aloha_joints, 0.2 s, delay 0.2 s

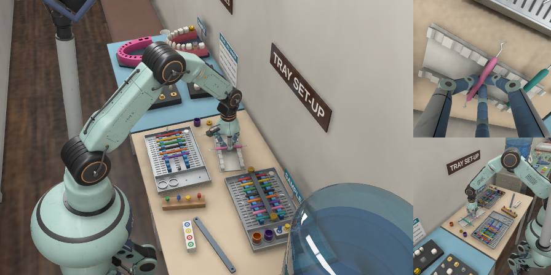R joints -27 38 95 -6 40 -56, 465 243 27, 1 1 -100, 6 100 1, 12, tips 0 -16 147, 11 7 147, -10 7 147. Torso joints 272. Base. Camera 212 -934 1168, 10 73 -67, 99 -16 -2
[-0.463, 0.657, 1.651, -0.098, 0.697, -0.980, 0.08, 0.000, -0.016, 0.147, 0.011, 0.007, 0.147, -0.010, 0.007, 0.147, 0.272, 0.000, 0.000, 0.000]

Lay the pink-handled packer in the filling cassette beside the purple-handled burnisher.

[-0.465, 0.641, 1.654, -0.097, 0.710, -0.980, 0.00, 0.000, -0.010, 0.144, 0.007, 0.004, 0.145, -0.006, 0.002, 0.144, 0.272, 0.000, 0.000, 0.000]
